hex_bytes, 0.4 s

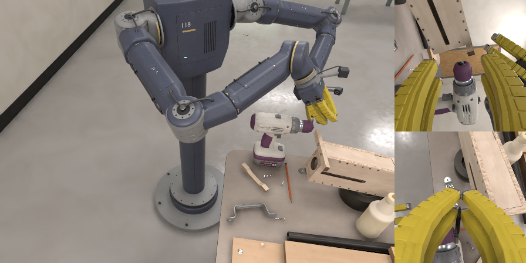R 407 584 646, 59 77 -24, -37 0 -93, 1. L 428 656 759, -15 0 -99, 0 -100 0, 57. Camera 852, -1 70 71, 100 1 0

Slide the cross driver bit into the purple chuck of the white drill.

85065F9559B47FA606FFF8008008008008008007CD
